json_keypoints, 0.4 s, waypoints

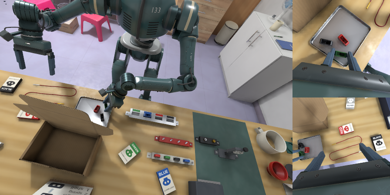R 458 -358 181, 50 4 -87, 7 -100 0, 110. L 476 -67 36, 23 -43 -87, -89 -46 -1, 40. Base. Camera 776 89 676, -54 5 -84, -19 97 18
{"right": {"points": [398.8, -362.5, 285.1, 453.9, -293.4, 181.1, 462.6, -423.2, 180.8]}, "left": {"points": [448.0, -14.7, 140.5, 449.7, -80.7, 35.9, 502.6, -52.9, 36.3]}, "base": [0.0, 0.0, 0.000]}

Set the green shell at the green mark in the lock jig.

{"right": {"points": [398.7, -362.3, 285.3, 453.9, -293.2, 181.3, 462.6, -422.9, 181.0]}, "left": {"points": [448.1, -14.7, 154.5, 467.4, -71.4, 50.0, 485.1, -62.1, 50.1]}, "base": [0.0, -0.1, 0.000]}
